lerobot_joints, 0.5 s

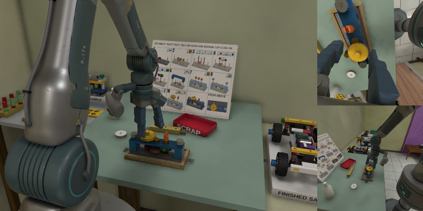R joints 24 18 125 1 38 -64, 415 -166 115, -1 2 -100, -63 77 2, 66. Torso joints 317. Base. Camera -412 -162 579, 91 -6 -40, -7 -100 0
{"j1.pos": 23.7, "j2.pos": 17.9, "j3.pos": 124.9, "j4.pos": 1.0, "j5.pos": 38.0, "j6.pos": -63.9, "grip.pos": 73, "t1.pos": 316.7, "forward.pos": 0.0, "left.pos": 0.0, "turn_left.pos": 0.0}

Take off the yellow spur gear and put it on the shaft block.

{"j1.pos": 23.1, "j2.pos": 20.9, "j3.pos": 124.8, "j4.pos": 1.1, "j5.pos": 35.2, "j6.pos": -63.4, "grip.pos": 73, "t1.pos": 316.7, "forward.pos": 0.0, "left.pos": -0.1, "turn_left.pos": 0.0}
